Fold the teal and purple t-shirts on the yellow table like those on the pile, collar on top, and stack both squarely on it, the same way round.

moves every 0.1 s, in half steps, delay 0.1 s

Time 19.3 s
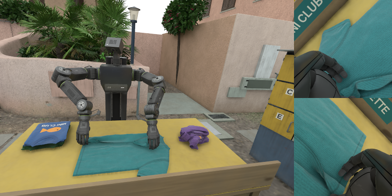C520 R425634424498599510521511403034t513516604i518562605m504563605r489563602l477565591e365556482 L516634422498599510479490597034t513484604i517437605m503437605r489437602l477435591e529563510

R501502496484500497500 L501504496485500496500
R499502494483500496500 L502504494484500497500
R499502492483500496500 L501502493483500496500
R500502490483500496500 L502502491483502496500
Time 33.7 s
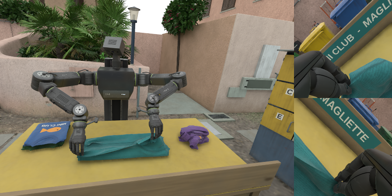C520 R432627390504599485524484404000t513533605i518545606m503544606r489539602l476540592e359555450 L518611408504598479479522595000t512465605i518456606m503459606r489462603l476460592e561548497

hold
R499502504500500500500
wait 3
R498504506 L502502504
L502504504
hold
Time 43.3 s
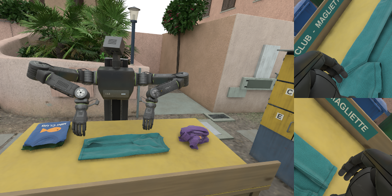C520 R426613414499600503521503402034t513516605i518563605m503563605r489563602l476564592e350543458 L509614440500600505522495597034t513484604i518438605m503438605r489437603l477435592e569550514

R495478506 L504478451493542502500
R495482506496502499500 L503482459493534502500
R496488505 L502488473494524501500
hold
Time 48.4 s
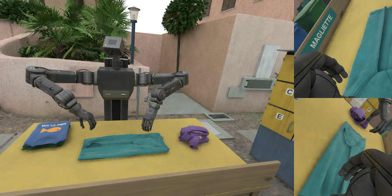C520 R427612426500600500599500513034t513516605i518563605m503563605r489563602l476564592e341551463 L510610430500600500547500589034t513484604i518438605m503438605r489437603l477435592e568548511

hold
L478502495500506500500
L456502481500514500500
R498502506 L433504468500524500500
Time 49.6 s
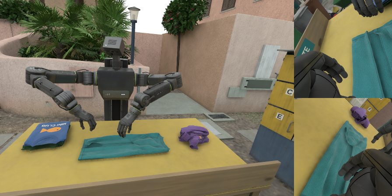C520 R427615426500600500599500513034t513516605i518563605m503563605r489563602l476564592e341552463 L476612412501600501579499561034t513484604i518438605m503438605r489437603l477435592e546548481

R499518504 L378514456499546502500
R499522507 L380520460499540502500
R499526507 L384526464497534503500e370570431
R501532506 L391536469497526503500
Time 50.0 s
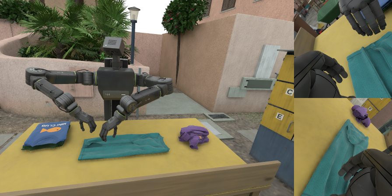C520 R427618426500600500599500513034t513516605i518563605m503563605r489563602l476564592e341553462 L457615405500600501591499541034t513484604i518438605m503438605r489437603l477435592e530556469

R499536504498500499500e529518472 L397544474496522502500
R499540504 L404552481496518502500
R499542504500502497500 L412556484496516502500
R499542504 L422554490499516502500
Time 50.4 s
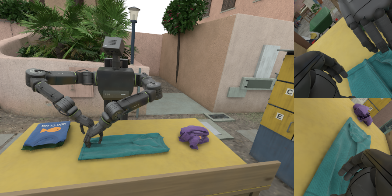C520 R426623426501600500599499513034t513516605i518563605m503563605r489563602l476564592e342554462 L443621400499600500595501531034t513484604i518438605m503438605r489437603l477435592e517561464

R499536504 L433548499499514502500e383578491
R501524506500500500500 L455534504e408566499
L477518509497506500500
hold
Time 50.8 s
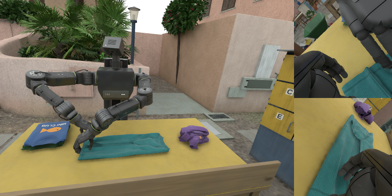C520 R426628426502600500599498512034t513516605i518563605m503563605r489563602l476564592e342557461 L433628398498600500597501525034t513484604i518438605m503438605r489437603l477435592e504570462

hold
hold
hold
R499510504 L496504517
R502518504 L498512519
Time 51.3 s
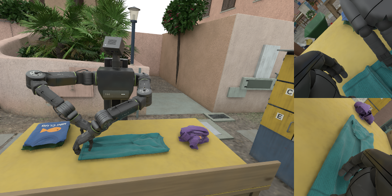C520 R427629426502600500599498512034t513516605i518563605m503563605r489563602l476564592e343557461 L433629397498600500597502525034t513484604i518438605m503438605r489437603l477435592e503572462

R503528505 L496520520
R505532507 L496526520
R505532507 L496526520
R502528507 L496522520
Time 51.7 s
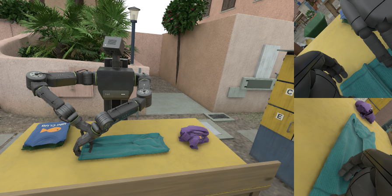C520 R427632426502600500599498512034t513516605i518563605m503563605r489563602l476564592e343558460 L433632398499600500597501524034t513484604i518438605m503438605r489437603l477435592e502574462

R502520507 L496514520
hold
R501506506
hold
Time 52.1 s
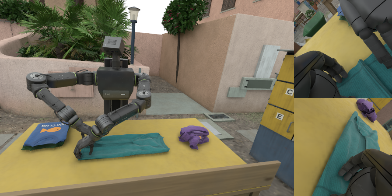C520 R427635426502600500599498512034t513516605i518563605m503563605r489563602l476564592e344560459 L433635398499600500597501525034t513484604i518438605m503438605r489437603l477435592e502576463

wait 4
R502500504 L495494519
L495492519
hold
hold
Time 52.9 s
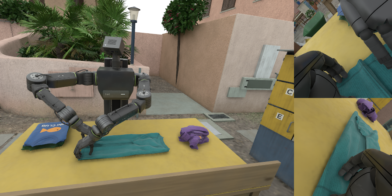C520 R427636426502600500599498512034t513516605i518563605m503563605r489563602l476564592e344560459 L433635398499600500597501525034t513484604i518438605m503438605r489437603l477435592e502576463

hold
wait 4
R500504503 L495498519
R500506503 L495502519
R501508506 L495504519
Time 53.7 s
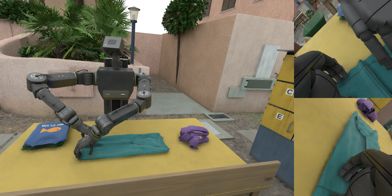C520 R427636426502600500599498512034t513516605i518563605m503563605r489563602l476564592e344560459 L433635398499600500597501525034t513484604i518438605m503438605r489437603l477435592e502576463

R501508506t500501500
L494502516
L494502516
Rt500501500 L493504518
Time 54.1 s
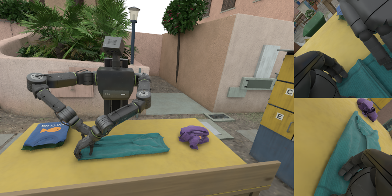C520 R428636426502600500599498512035t513516605i518563605m503563605r489563602l476564592e344561459 L433636398499600500597501525034t513484604i518438605m503438605r489437602l477435592e502576463

L495502519
R500506503
Rt500502500
Ri500499500 L496500517
hold
Rm500500501 Lt501499500
hold
Lm501499501
Lt501498500
R502506504t500506500i500495500m500494500r500495500l500495500 L499500517t501495500i500504500m500505500r500506500l500504500
R503506505t500505500 L502502517
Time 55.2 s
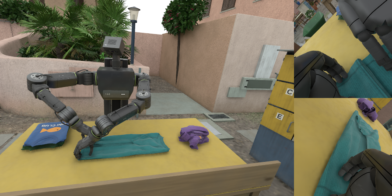C520 R428636426502600500599498512034t513516605i518562605m503562606r489563602l476564592e345561459 L433637398498600500597502524034t512484604i518438605m504438605r489437602l477436592e502577463

R508506506t500505500i500495500m500494500r500495500l500495500 L504502517t500495500i500504500m500505500r500506500l500504500
R509506508t500505500i500494500m500494500r500495500l500495500 L504502517t500495500i500504500m500505500r500506500l500504500
R511506506t500505500i500494500m500494500r500495500l500495500 L504502517t500495500i500504500m500505500r500506500l500505500
R511506506t500506500i500494500m500494500r500495500l501495500 L504502517t500495500i500505500m500505500r500506500l500505500
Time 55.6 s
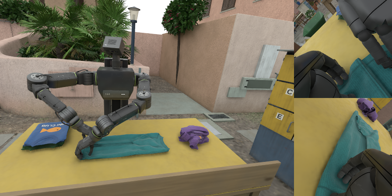C520 R428636426502600500599498512024t512519605i518556606m503555606r489556602l476557592e345560458 L434637398498600500597502524024t513479605i518443605m503444605r489445603l477441592e503577463

R511506506t500507500i500494500m500494500r500495500l501494500 L507502516t500495500i500505500m500505500r500506500l500506500
R511506506t501507500i500494500m500494500r500495500l500494500 L507502516t500495500i500505500m500505500r500506500l500506500
R511506506t501508499i500494499m500494499r500495500l500495500 L507502516t500495500i500505500m500505500r500506499l500506500
R511506506t501509499i500493499m500493499r500495500l500495500 L509502515t500494500i500505500m500505500r500506499l500506500
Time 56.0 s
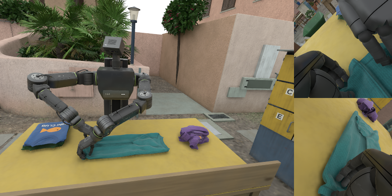C520 R430636427502600500599498512015t512522605i518550606m503549606r489551602l477551592e346560457 L435637399498600500597502524015t513475605i518447605m503449605r489451603l477447592e504577463

R512506507t501504499i500494499m500494499r500495500l500494500 L509504515t500494500i500506500m500505500r500506500l500506500
R512506507i500495500m500495500r500495500l500494500 L509504515t500494500i500507500m500505500r500505500l500506500
Ri500495500m500494500r500495500l500494500 L506504515498500499500t499493499i500508499m500506499r500505500l500506500
Ri500495499r500495500l501495500 L504504514t499492499i500503498m500506499l501506500
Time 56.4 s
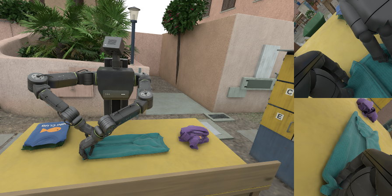C520 R432636427502600500599498512007t512524605i518543606m503542606r489544602l476544592e348560456 L436636399498600500597502524006t513470605i518450607m503454606r489459602l476455592e506577463

R503506505t501512497m501497498r500495500 Li500502498m500506499
Rt504530489i498487494m501493496 L503502513t499497499
Rt507543477i497480489m502489493 Lt501480492i499512497m501506497
Rt508545472i497477486m502487492 Lt504465481i498521492m501510494
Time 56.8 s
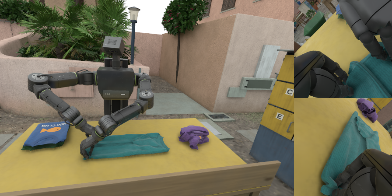C520 R432636427502600500599498512002t512526605i518540605m503540605r489539602l477540592e348560456 L437636399498600499597502525002t513468606i518452605m503456606r489461602l477460592e506577463

Rt508545471i496476486m503486492 L500504513t507456468i498527486m501513491
Ri496476485m503485492 Li497527485
Rt508544471 Lt506457469m502513492
Rt508545471i496475484m503485491
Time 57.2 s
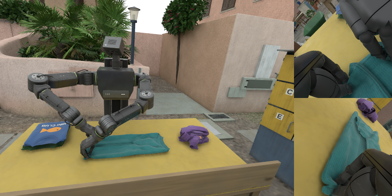C520 R432636427502600500599498512000t512528604i518540605m503540606r489539602l477540592e348560456 L437636399498600499597502525000t515465605i518453606m504457605r489462602l477460592e506577463

hold
hold
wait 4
R505494507 L507490514
R512482510 L515478513500502500500
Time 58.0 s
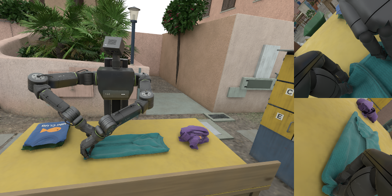C520 R432636427502600500599498512000t512529604i518541605m503540606r489539602l477540592e348560456 L437636399498600499597502525000t514465605i518453606m503457605r489462602l477460592e506577463

R521468512500500503500 L527464512i497528485
R530456514 L534452512
R538448516499500504500 L540444517499502502500
R543446517499500504500 L542440522497502503500
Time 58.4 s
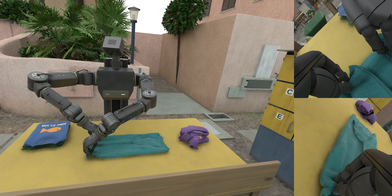C520 R435631428501600500599499512000t513531604i519542606m503540606r489538602l477540592e349558456 L441632399498600500597502525000t514464604i518453606m503459605r489462602l477460592e510575464

R548446517498500506500e555472468 L546440523499502504500
R551448516e561472467 L551444524499502504500
R554450516498500506500 L553448521499500504500
R556454517 L553452521499500504500e528494510
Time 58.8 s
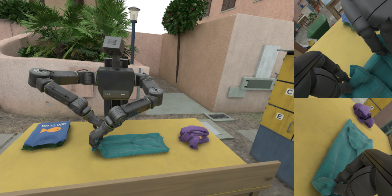C520 R443623430499600500599501513000t513531604i519543606m503540606r489538602l477540592e353551453 L448623401496600499597504524000t514464604i518453606m503459605r489462602l477460592e520571465

R551462516501500506500 L550460518e521496509
R545468514 L544468516499500502500e510498503
R532480511 L531480513
hold
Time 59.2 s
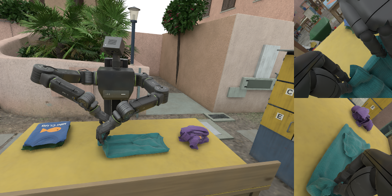C520 R451616432496600500599504513000t513531604i519543606m503540606r489538602l477540592e361545450 L456616403493600498597507524000t514464604i518453606m503459605r489462602l477460592e529567469

L506496508500500500500
hold
hold
hold
hold
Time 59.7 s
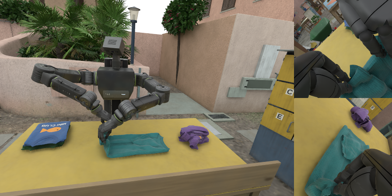C520 R452615432496600500599504513000t513531604i519543606m503540606r489538602l477540592e362544450 L457615404493600498597507524000t514464604i518453606m503459605r489462602l477460592e530567469

hold
L502502501
hold
hold
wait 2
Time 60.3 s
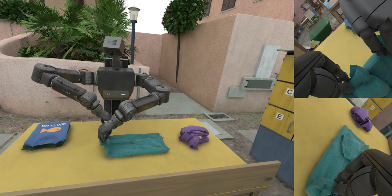C520 R452615432496600500599504513000t513531604i519543606m503540606r489538602l477540592e362544450 L457616403493600498597507524000t514464604i518453606m503459605r489462602l477460592e530567469

hold
R508490506499500502500 L508490506
R515480510497500503500 L516480508499500502500
R527470512 L528468510
R534464515497500503500 L534462512497498503500
R541460516 L541458513497498503500
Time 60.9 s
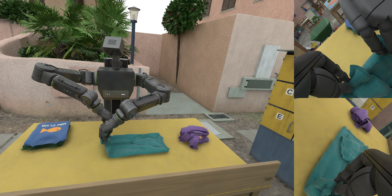C520 R454612433496600499599505513000t513531604i519543606m503540606r489538602l477540592e365542450 L460613404492600498597508524000t514464604i518453606m503459605r489462602l477460592e533566470

R544458519499500504500 L545456514499498504500
R550458518 L551456514499500504500
R555460522499500504500e567488482 L555460515499500504500
R560462521499500504500e574488483 L560462516499500504500
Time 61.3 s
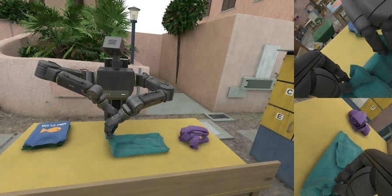C520 R460607434494600499599506513000t513531604i519543606m503540606r489538602l477540592e369538449 L466607405490599497596510525000t514464604i518453606m503459605r489462602l477460592e538564473

R565464522498502506500 L564464517498500506500
R569468523498502506500e560502484 L568468518498500506500e518504512
R572470526498500506500e588500485 L573470519498500506500
R574478527498500506500e591502487 L576478518498500506500
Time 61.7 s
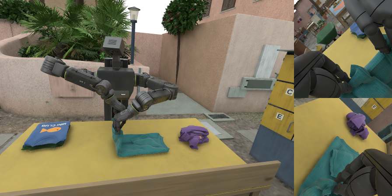C520 R470601437491600499599509512000t512531604i519543606m503540606r489538602l477540592e379532448 L475601407487599496596514524000t514464604i518453606m503459605r489462602l477460592e545563478

R572486526498500506500 L576484518499500507500
R571496525498500506500 L573496519499500507500
R567506522498500506500 L568506518
R563514521499500504500 L561516517499500504500
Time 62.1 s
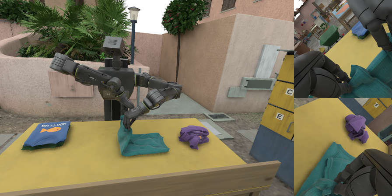C520 R482598441487599498598513512000t512531604i519543606m503540606r489538602l477540592e395529448 L489598409482598495595518524000t514464604i518453607m503459605r489462602l477460592e553564486

R559522520499500504500 L557522516499498504500
R554528519499500504500e574540491 L554530516499500504500
R550532518 L550532515499500504500
R544534516497500503500 L543534514
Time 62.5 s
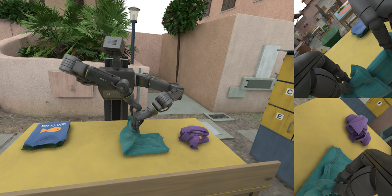C520 R492601443484599498598516513000t512531604i519543606m503540606r489538602l477540592e406530449 L498601411480598495595521524000t514464604i518453607m503459605r489462602l477460592e557568490

R535532514 L535532511499500502500
R522524511 L524524509
hold
hold
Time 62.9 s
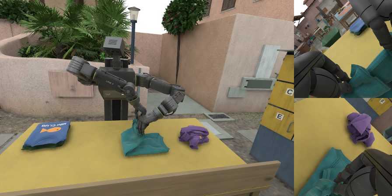C520 R498606444483598497598518513000t512531604i519543606m503540606r489538602l477540592e412532449 L504606413478597494594522524000t514464604i518453607m503459605r489462602l477460592e559570493

hold
hold
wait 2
R499500504 L499502504
R508506506500500503500 L505506507499498502500
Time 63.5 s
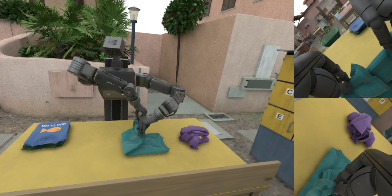C520 R498606445483598497598517513000t512531604i519543606m503540606r489538602l477540592e412532449 L504606413478597495595522524000t514464604i518453607m503459605r489462602l477460592e559570493

R518512510 L516512508
R531520513499500504500 L527520512499500504500e484518484
R538524513498502506500e550568492 L537526512498500506500e485518487
R544530516498502506500e556578492 L541532516498500506500
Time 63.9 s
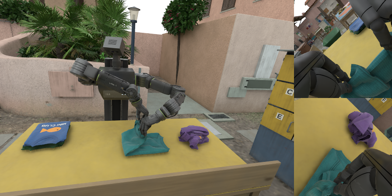C520 R502609445480598497597520512000t512531604i519543606m503540606r489538602l477540592e417535450 L508609414476597494594524524000t514464604i518453607m503459605r489462602l477460592e560572495

R547536515499500507500e558592493 L544536516498500506500
R548538517499500507500e561594498 L547538515498500506500
R550542518499500507500e564598504 L547542515499500507500
R550544518498500506500e565598509 L548544517499500507500
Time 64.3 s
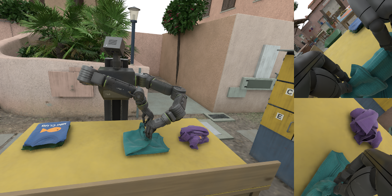C520 R510614447476597497596524512000t512531604i519542606m503540606r489538602l477540592e425545450 L515614415473596493593528524000t514464604i518453607m503459605r489462602l477460592e562574499

R550544518498500506500e564598517 L546546517498500506500
R547546518498500506500e566594524 L544546516498500506500
R544544519498500506500e562594528 L541546516
R540544517498500506500e560590534 L540544515499500504500e474522468
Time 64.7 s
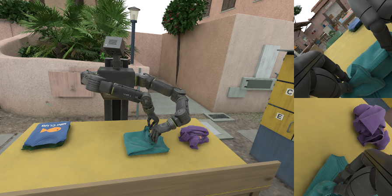C520 R518621449472596497595528512000t512531604i519542606m503540606r489538602l477540592e434556452 L523622417469595492592532523000t514464604i518453607m503459605r489462602l477460592e563578501

R536542516e556588536 L535542514e471530466
R531536515497500503500e551598539 L529538511497500503500
R521530512497500503500e541602539 L524532512
R509522508e530586533 L514522509499498502500
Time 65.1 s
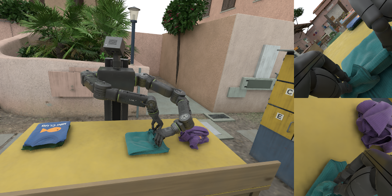C520 R524627451470595496595530512000t512532604i519543606m503540606r489538602l477540592e440564456 L528627418467594492591534523000t514463604i518453607m503459605r489462602l477460592e563580502

R499514504499502502500
hold
R493500505
R495498506500500500500
